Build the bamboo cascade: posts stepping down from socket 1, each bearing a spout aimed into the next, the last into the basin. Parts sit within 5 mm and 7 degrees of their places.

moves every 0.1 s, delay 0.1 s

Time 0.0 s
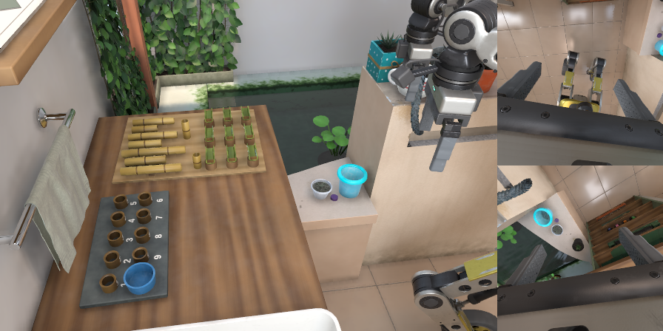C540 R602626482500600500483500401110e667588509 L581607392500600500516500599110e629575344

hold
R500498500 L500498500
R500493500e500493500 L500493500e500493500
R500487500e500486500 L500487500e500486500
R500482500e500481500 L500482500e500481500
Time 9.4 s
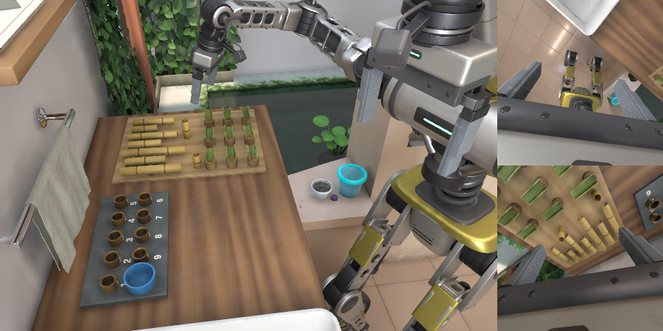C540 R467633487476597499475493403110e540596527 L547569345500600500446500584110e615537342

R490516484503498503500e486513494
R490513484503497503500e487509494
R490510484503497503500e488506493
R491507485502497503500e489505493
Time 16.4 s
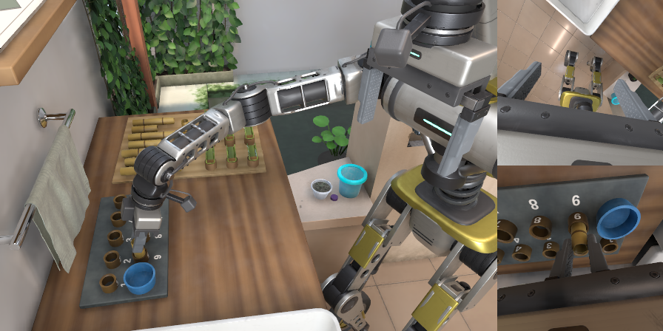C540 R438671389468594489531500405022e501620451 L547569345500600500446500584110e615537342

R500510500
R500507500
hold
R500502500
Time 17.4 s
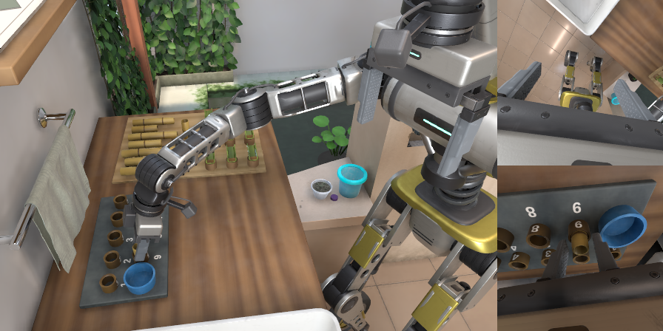C540 R438675389468594489531500405037e501622451 L547569345500600500446500584110e615537342

R502492501
R507480502
R513472510
R520471522
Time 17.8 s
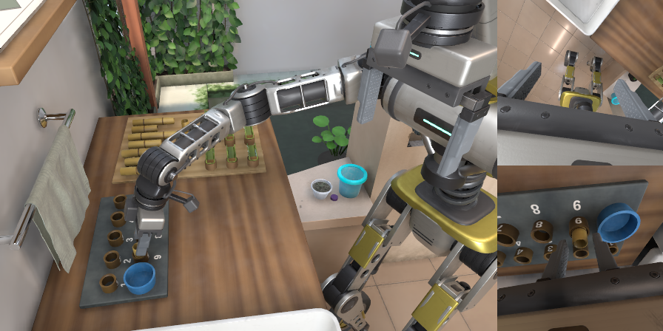C540 R440669390468594489532500405037e501620453 L547569345500600500446500584110e615537342

R524478534
R526487543
R526496548
R526499549
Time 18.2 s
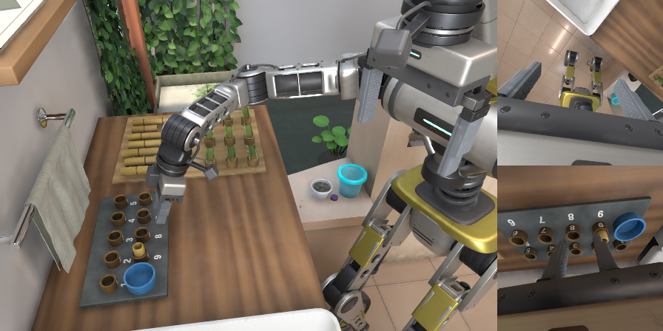C540 R451661406467594489531500405037e501618472 L547569345500600500446500584110e615537342

R525500549501501498506
R525501549502501495500
R526502548503502490515
R526502547504504485500
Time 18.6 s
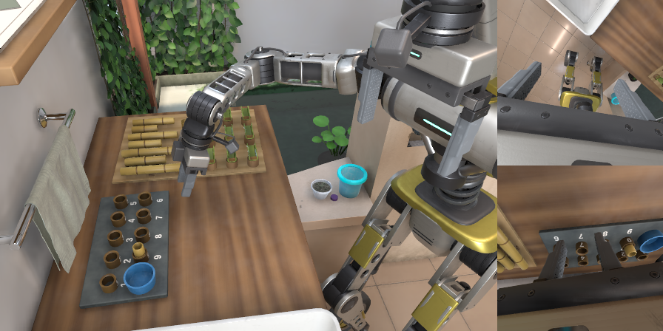C540 R461661427472596491530500405057e508616495 L547569345500600500446500584110e615537342

R526502546505505483515
R527502546505504482500
R527502546504504481509
R527501545504505481500
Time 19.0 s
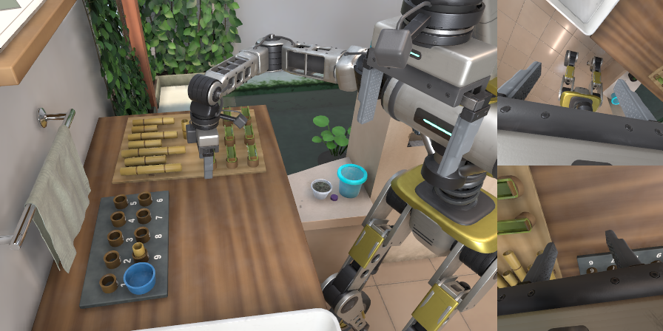C540 R474661450500600499523500403082e517611509 L547569345500600500446500584110e615537342

R527501544504505481500
R527501544504505482500
R528503544503504482500
R528506542503504482500
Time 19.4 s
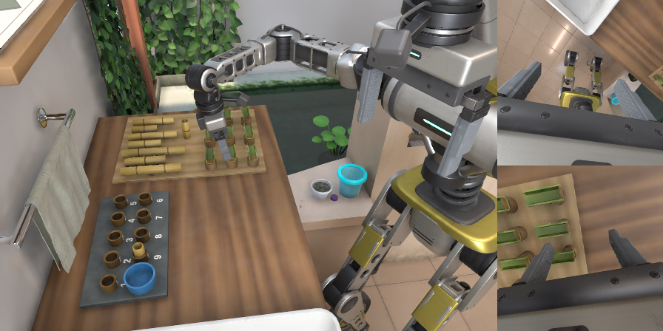C540 R485662468524597504517500401082e522609515 L547569345500600500446500584110e615537342

R525511534503504484500
R520516522502504487500
R513514511501502491500
R505507504
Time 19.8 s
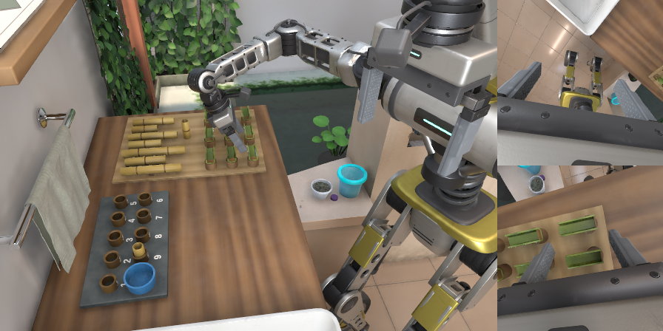C540 R495667481545589505511500401082e528606520 L547569345500600500446500584110e615537342

R501502500500500499500
hold
hold
R503507500
R508514500501500501500
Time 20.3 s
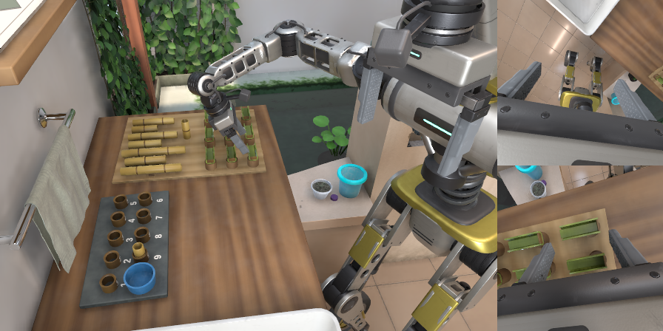C540 R496668481547588505511500401082e527607520 L547569345500600500446500584110e615537342

R509516500
R508514501
R505510501
R503507500
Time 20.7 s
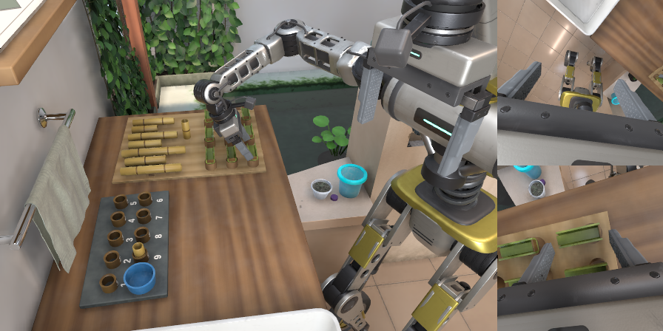C540 R499674481547588506511501401082e529606520 L547569345500600500446500584110e615537342

R502504500
hold
hold
R500500500500500500471
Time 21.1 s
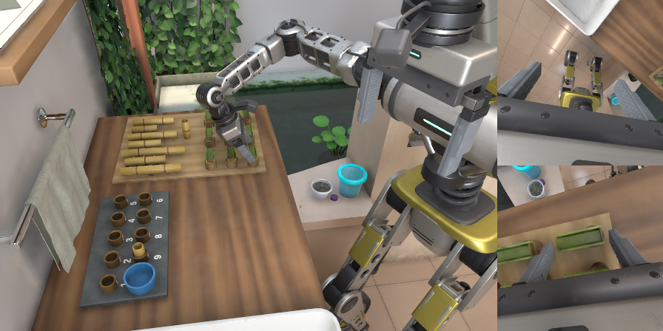C540 R500676481547588506511501401082e529606521 L547569345500600500446500584110e615537342

hold
hold
hold
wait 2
R500483500
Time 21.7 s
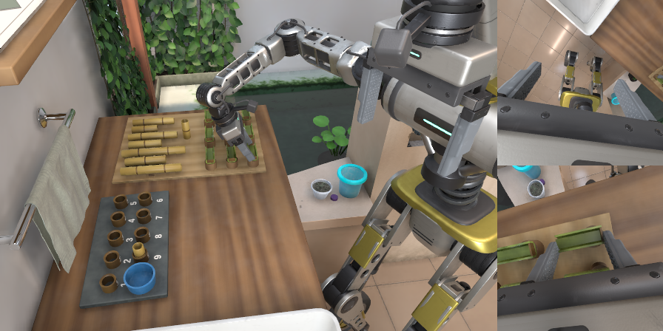C540 R500676481547588506511501401067e529606521 L547569345500600500446500584110e615537342

R500467499500501500500
R498467495500508500500
R495476489500516499500
R492484483500519499500
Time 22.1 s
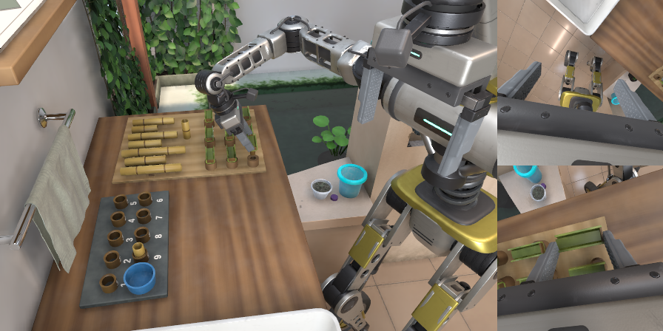C540 R500666480546589503506501400067e530604522 L547569345500600500446500584110e615537342

R489489479499519500500
R488492477499519500500
R487494477500519500500
R487496476500519500500
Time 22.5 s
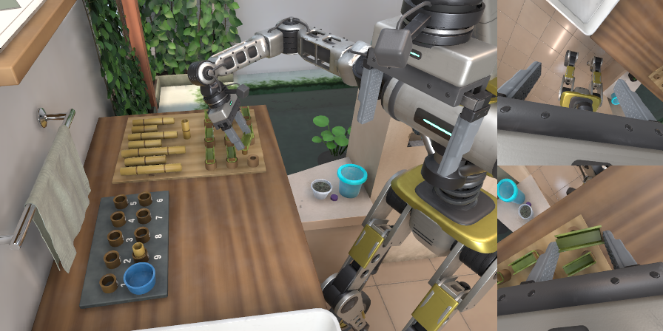C540 R495660472546588489476500403067e528606520 L547569345500600500446500584110e615537342

R487497476500519500500
R487497477500519500500
R486498477500519501500
R486498476500519501500
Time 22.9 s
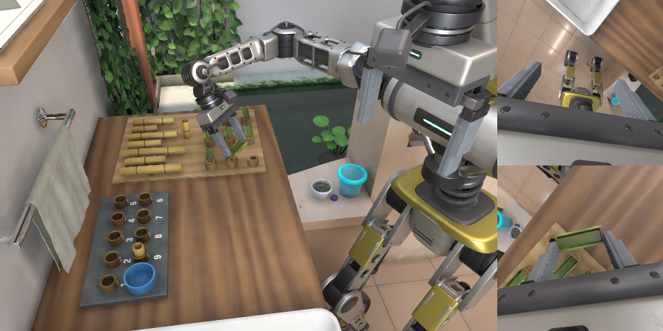C540 R490658461541588476449501414067e525608517 L547569345500600500446500584110e615537342

R486498477500519500500
R486498477499519500500
R486498477499519500500
R486498477500519500500
